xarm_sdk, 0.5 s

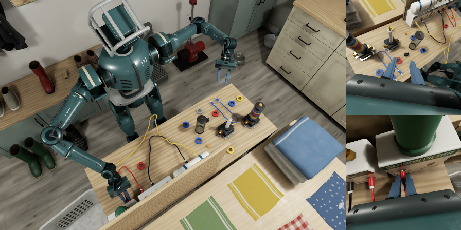R 566 -367 53, 60 -3 -80, -3 -100 1, 14. L 362 415 266, 45 -47 -76, -72 -69 0, 35. Base. Camera 863 -260 1264, -42 27 -87, 57 82 -1
right.set_servo_cartesian([566.5, -367.3, 52.5, 179.3, -36.8, -1.4])
right.set_gripper_position(105)
left.set_servo_cartesian([362.4, 414.7, 266.3, 179.8, -40.1, -45.9])
left.set_gripper_position(270)
base.move(0.0, 0.0, 0.0)

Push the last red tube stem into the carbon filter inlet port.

right.set_servo_cartesian([591.2, -364.4, 57.7, 180.0, -39.3, -0.9])
right.set_gripper_position(3)
left.set_servo_cartesian([365.7, 414.7, 264.6, 179.6, -40.0, -45.8])
base.move(0.1, 0.0, 0.0)
